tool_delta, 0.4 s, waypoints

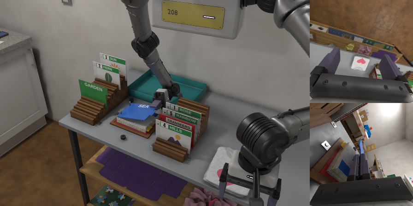R -1 859 1193, -51 3 -86, -22 -97 10, 2. L 206 556 434, 0 100 0, -92 0 40, 94. Base. Camera 943, 0 57 82, 100 0 0

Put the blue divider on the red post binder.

R500500500500500500516 B500500500
